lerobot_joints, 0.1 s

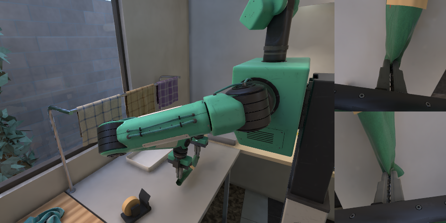R joints 47 34 -84 118 47 -89 -12, 406 -96 98, 6 0 -100, 100 7 5, 3. L joints 76 34 -119 122 55 -68 12, 392 127 98, 6 1 -100, -100 -6 -6, 3. Torso joints 792. Base. Camera -40 773 730, 56 -75 -34, -81 -58 -5
{"right_j1.pos": 47.1, "right_j2.pos": 34.4, "right_j3.pos": -83.7, "right_j4.pos": 117.9, "right_j5.pos": 47.1, "right_j6.pos": -89.5, "right_j7.pos": -12.1, "right_grip.pos": 3, "left_j1.pos": 76.5, "left_j2.pos": 34.0, "left_j3.pos": -118.8, "left_j4.pos": 121.7, "left_j5.pos": 55.3, "left_j6.pos": -68.1, "left_j7.pos": 11.9, "left_grip.pos": 3, "t1.pos": 792.1, "forward.pos": 0.0, "left.pos": 0.0, "turn_left.pos": 0.0}

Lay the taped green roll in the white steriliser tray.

{"right_j1.pos": 47.2, "right_j2.pos": 34.7, "right_j3.pos": -83.6, "right_j4.pos": 118.3, "right_j5.pos": 46.8, "right_j6.pos": -89.4, "right_j7.pos": -12.1, "right_grip.pos": 2, "left_j1.pos": 76.6, "left_j2.pos": 34.1, "left_j3.pos": -118.7, "left_j4.pos": 121.7, "left_j5.pos": 55.5, "left_j6.pos": -68.2, "left_j7.pos": 11.8, "left_grip.pos": 0, "t1.pos": 792.2, "forward.pos": 0.0, "left.pos": 0.0, "turn_left.pos": 0.0}
